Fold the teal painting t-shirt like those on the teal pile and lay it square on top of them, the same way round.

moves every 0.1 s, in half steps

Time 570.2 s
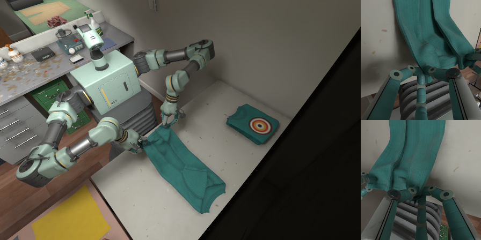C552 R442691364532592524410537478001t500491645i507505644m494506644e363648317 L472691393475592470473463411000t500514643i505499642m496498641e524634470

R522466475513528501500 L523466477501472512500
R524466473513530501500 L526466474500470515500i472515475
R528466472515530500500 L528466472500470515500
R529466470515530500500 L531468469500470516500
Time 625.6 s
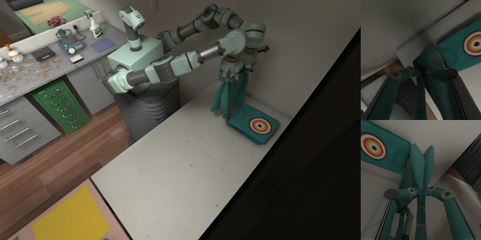C552 R549649429504597525432484572002t500490643i507505642m493505643e479614408 L574655452506596526568515428000t500512644i504496641m495496643e533604498

R501504496 L501506498
R505508495497500497500 L505512495
R506510492 L507514494
R508512492497500497500 L507516494
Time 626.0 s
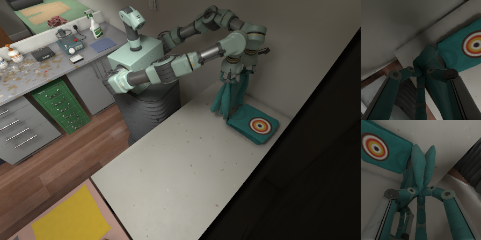C552 R550651428505597524432486572002t500490643i507505642m493505643e480615408 L576657451506596526568515428000t500512644i504496641m495496643e534606496

R508512490497500497500 L509516494499500498500
R510512489495500495500 L510516491
R510512489495500495500 L512516489498500499500
R511512487494500493500 L512514489497500497500
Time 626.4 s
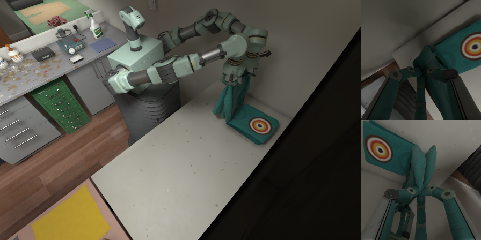C552 R553653426508597522432489572002t500490643i507505642m493505643e481616409 L578660450507597525568514428000t500512644i504496641m495496643e535608494

R512510484492500494500 L513512486495500495500
R514510482492500492500 L515508486494500491500
R514508482492500492500 L516508483492500492500
R514510482491500490500 L520506482492500492500
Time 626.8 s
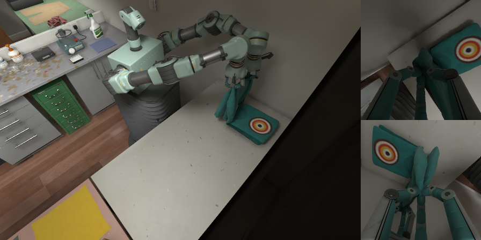C552 R557655423512598517431495573002t500490643i507505642m493505643e482618410 L581662447511597521568508427000t500512644i504496641m495496642e536611493

R513508480491500490500 L520504480492500492500
R515510479489500490500 L521502478492500492500
R515508478489500490500 L519502478491498490500
R515508479489500490500 L519504478489500490500
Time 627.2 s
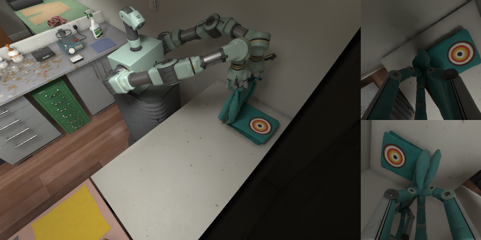C552 R560657419517598511431504573002t500490643i507505642m493505643e482619409 L586663443515597517569502428000t500512644i504496641m495496642e536613491

R513508480489500490500 L518504481489500490500
R511508480489500490500 L518504481489500490500
R512510482491500490500 L518504481492500492500
R512510482491500490500 L516504481492500492500
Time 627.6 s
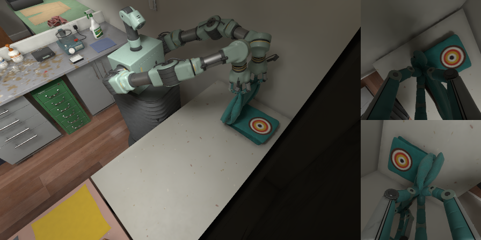C552 R564659416523597506432512572002t500490643i507505642m493505643e482620408 L590664439520597511569494428000t500512644i504496641m495497642e537615491

R512510482491500490500 L514504482492500492500
R510510483492500492500 L512504484492500492500
R509510485492500492500 L511504487492500492500
R507508488492500492500 L510504489494500491500
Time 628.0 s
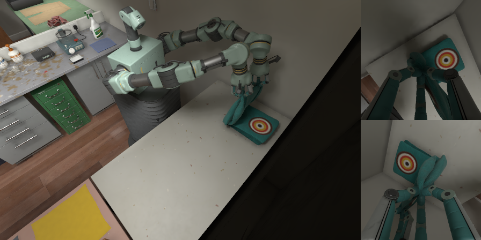C552 R567661413527596501432518571002t500490643i507505642m493505642e482621406 L593665436524597506568487428000t500512644i504496641m495497642e537617490

R505508488492500494500 L510504489494500493500
R504506491494500493500 L508504490494500493500
R504506491495500495500 L506502490495500495500
L503500495
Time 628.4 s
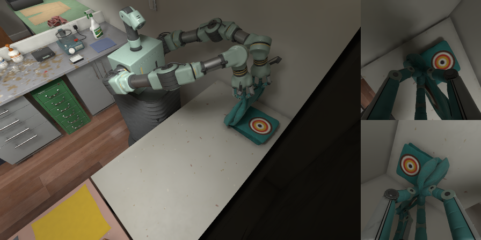C552 R568663411531595497433523571002t500490643i507505642m493505642e481622405 L595666434528596503568483428000t500512644i504496641m495497642e538618490

hold
hold
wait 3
R496496501
L495498503
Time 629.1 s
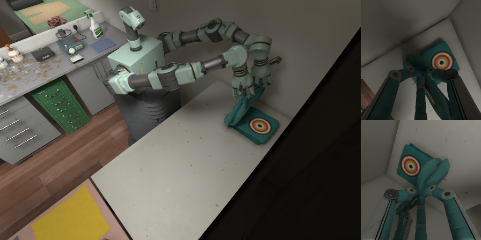C552 R569663411531595497433524570002t500490643i507505642m493505642e482622405 L595666434528596503568483429000t500512644i504496641m495497642e538618490

hold
hold
hold
hold
R498500499499500498500 L500494500499500498500
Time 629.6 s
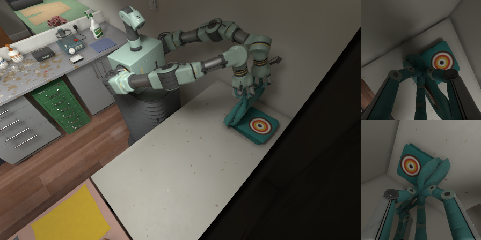C552 R569663411531595497433524570002t500490643i507505642m493505642e482622405 L595666434528596503568483429000t500512644i504496641m495497642e538618490

R501502498499500496500 L504492499499500496500
R505504497498500494500 L507492496498500492500
R507506496498500492500 L509492496496500493500
R509506494498498492500 L511490493496498491500
